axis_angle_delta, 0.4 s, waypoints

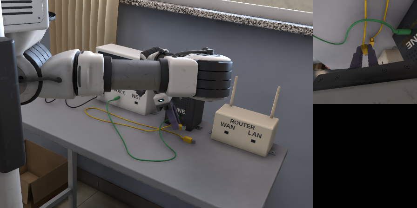R 736 -42 66, 18 -39 -90, 91 42 0, 15. Camera -66 -548 531, 74 55 -39, 62 -78 10

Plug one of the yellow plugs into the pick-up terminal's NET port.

position: -1.1 7.9 2.1; rotation: -0.03 -0.02 1.00 25.5; gripper: 0.8
